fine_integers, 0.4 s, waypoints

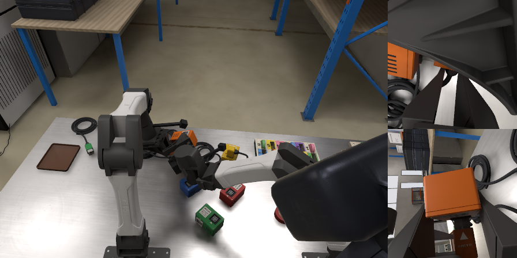R 426 164 140, 89 37 -26, -11 -39 -91, 58. L 383 228 117, -6 -27 -96, -98 18 1, 18. Camera -239 135 817, 73 1 -68, 2 -100 2
42565,16403,13982,-17949,8166,-10325,5771,38293,22761,11684,18623,-22289,2483,1825

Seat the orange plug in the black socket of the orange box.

42559,16406,13968,-17890,8167,-10300,4771,38566,22672,11671,18632,-22260,2582,822
